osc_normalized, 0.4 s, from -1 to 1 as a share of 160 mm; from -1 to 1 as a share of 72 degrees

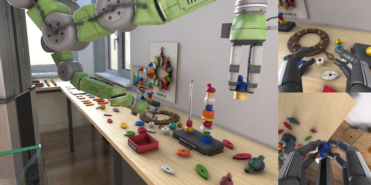R 602 -450 1108, 0 0 -100, -51 -86 0, 17, tips 19 -15 144, 18 18 145, -18 13 144, -18 -17 145. L 503 144 850, 70 52 -50, 59 -81 0, 52, tips 18 34 146, 18 -34 146, -18 -34 146, -18 34 146. Base. Camera 325 -881 1191, 10 97 -22, 99 -11 1

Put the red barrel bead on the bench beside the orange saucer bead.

[0.000, 0.000, 0.000, 0.000, 0.000, 0.000, 0.96, 0.000, 0.000, 0.000, 0.000, 0.000, 0.000, 0.000, 0.000, 0.000, 0.000, 0.000, 0.000, 0.319, -0.447, 0.062, 0.001, 0.001, -0.056, 0.30, 0.000, -0.028, -0.003, 0.000, 0.030, -0.003, 0.000, 0.030, -0.003, 0.000, -0.030, -0.003, 0.000, 0.000, 0.000]
